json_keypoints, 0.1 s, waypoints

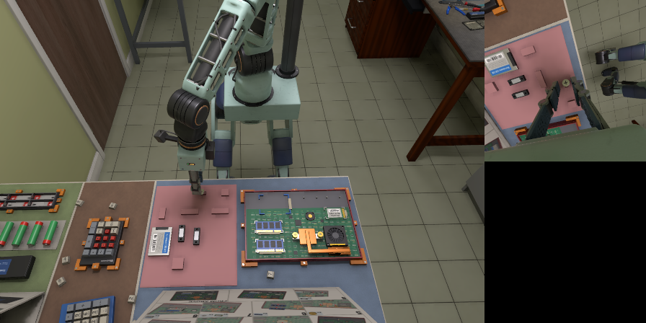R 438 -172 907, 0 -7 -100, -100 4 0, 29. Base. Camera 922 -45 1648, -60 0 -80, 2 100 -2
{"arm": {"points": [437.5, -164.0, 1026.8, 462.3, -172.9, 907.2, 413.2, -170.9, 906.9]}, "base": [0.0, 0.0, 0.000]}

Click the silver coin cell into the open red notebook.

{"arm": {"points": [437.0, -164.2, 1017.7, 461.7, -175.5, 898.3, 412.6, -173.5, 898.0]}, "base": [0.1, 0.0, 0.000]}
